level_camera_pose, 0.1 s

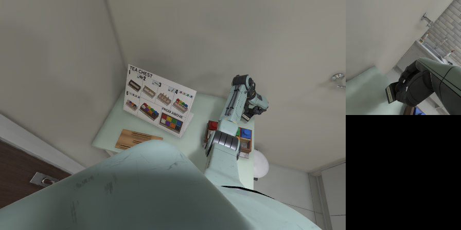R 444 775 535, 4 100 0, 99 -4 -9, 25, tips 19 33 149, 31 78 150, 8 77 150, -13 51 68. Base. Head 62 57. Camera 893, 0 84 55, 100 0 0
R611694384504600500599496491025t500500500i500500500m500500500r500500500 B500500500 E500500

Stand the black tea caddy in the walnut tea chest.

R611690383504600500600496492010t502511497i499493499m500496499
